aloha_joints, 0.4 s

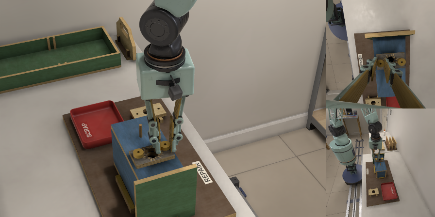R joints 41 27 127 0 26 61, 467 -378 204, 0 0 -100, 98 -20 0, 24. Torso joints 163. Camera 834 547 1094, -29 -73 -62, -93 37 0
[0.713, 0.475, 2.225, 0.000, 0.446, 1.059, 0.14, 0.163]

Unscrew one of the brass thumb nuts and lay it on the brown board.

[0.711, 0.473, 2.225, -0.006, 0.447, 0.420, 0.06, 0.163]
